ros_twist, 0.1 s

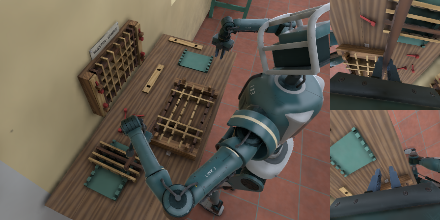R 420 -340 172, 0 0 -100, -100 1 0, 22. L 405 369 178, 5 -25 -97, 98 18 0, 13. Base. Camera 59 678 1039, 35 -47 -81, -79 -61 1

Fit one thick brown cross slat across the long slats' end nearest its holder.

right_twist: {linear: {x: 0.000, y: 0.000, z: 0.000}, angular: {x: 0.00, y: 0.00, z: 0.00}}
right_gripper: {position: 0.022}
left_twist: {linear: {x: -0.077, y: -0.163, z: -0.003}, angular: {x: 0.01, y: -0.01, z: -1.49}}
left_gripper: {position: 0.000}
cmd_vel: {linear: {x: 0.000, y: 0.000}, angular: {z: 0.00}}
